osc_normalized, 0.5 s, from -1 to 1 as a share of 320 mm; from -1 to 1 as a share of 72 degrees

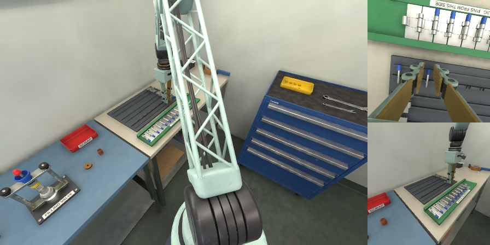R 665 -548 58, 0 0 -100, -3 100 0, 26. Camera 28 143 726, 42 -58 -70, -81 -58 0

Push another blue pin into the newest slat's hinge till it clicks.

[0.005, 0.003, -0.038, 0.000, 0.000, 0.000, 0.71]
